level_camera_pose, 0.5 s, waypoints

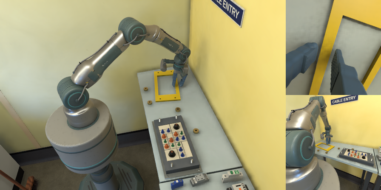R 109 943 1126, -18 98 0, -98 -18 1, 30. Base. Camera 973, -7 67 74, 99 11 0
R527736532482598500402482501030 B500500500

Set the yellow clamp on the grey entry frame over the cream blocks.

R528741532482598500402482501030
